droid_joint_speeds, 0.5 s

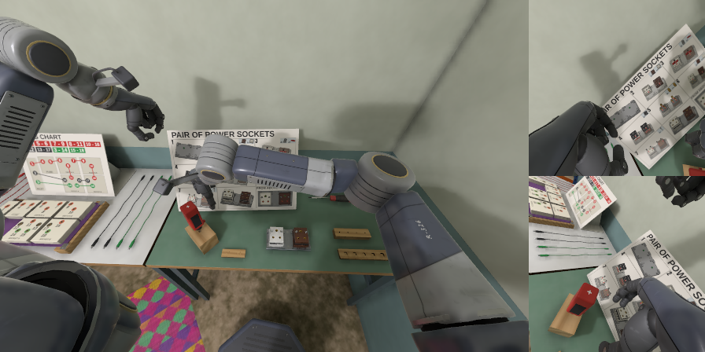R joints -14 91 -82 78 64 -70 48, 412 237 278, -4 3 -100, 68 73 0, 62, tips 15 9 124, 23 85 126, 6 86 125, -10 40 66, -21 39 60. L joints 73 93 -49 94 83 -95 19, 475 371 432, 0 0 -100, -100 0 0, 4, tips 17 -33 107, 18 -61 108, 6 -43 74, -10 -40 66, -21 -39 60. Torso joints 623. Base. Camera 118 13 688, 70 12 -70, 17 -99 0

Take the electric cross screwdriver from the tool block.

[-0.43, -0.06, -0.03, -0.54, 0.03, 0.18, -0.39, 0.36, 0.000, 0.000, 0.000, 0.000, 0.000, 0.000, 0.000, 0.000, 0.000, 0.000, 0.000, 0.000, 0.000, 0.000, 0.000, 0.00, -0.02, -0.02, 0.02, -0.01, 0.01, 0.00, 0.96, 0.000, 0.000, 0.000, 0.000, 0.000, 0.000, 0.000, 0.000, 0.000, 0.000, 0.000, 0.000, 0.000, 0.000, 0.000, 0.010, 0.000, 0.000, 0.000]
